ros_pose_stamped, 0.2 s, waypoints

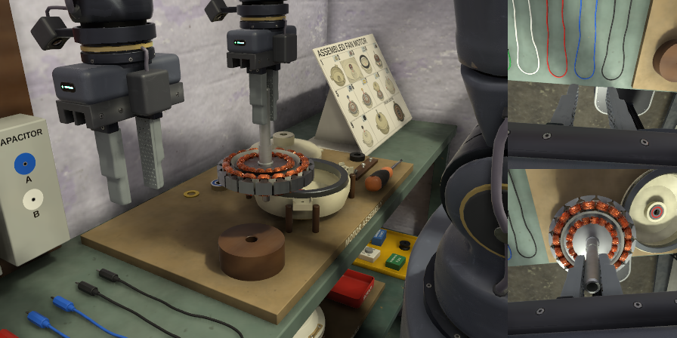R 413 32 237, 0 1 -100, 0 -100 -1, 16. L 394 299 230, 0 0 -100, 0 -100 0, 34. Base. Camera 60 577 405, 53 -77 -37, -83 -56 -3
right_pose: {position: {x: 0.4130, y: 0.0325, z: 0.2366}, orientation: {x: -1.000, y: -0.001, z: -0.002, w: 0.003}}
right_gripper: {position: 0.0162}
left_pose: {position: {x: 0.3940, y: 0.2992, z: 0.2301}, orientation: {x: 1.000, y: -0.001, z: -0.002, w: 0.000}}
left_gripper: {position: 0.0336}
base: {forward: 0.0000, left: 0.0000, turn_left: 0.000}

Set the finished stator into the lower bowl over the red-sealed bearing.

right_pose: {position: {x: 0.4193, y: -0.0156, z: 0.2510}, orientation: {x: -1.000, y: 0.000, z: -0.003, w: 0.002}}
right_gripper: {position: 0.0000}
left_pose: {position: {x: 0.3936, y: 0.2989, z: 0.2302}, orientation: {x: 1.000, y: -0.001, z: -0.002, w: 0.000}}
base: {forward: 0.0001, left: 0.0000, turn_left: 0.000}
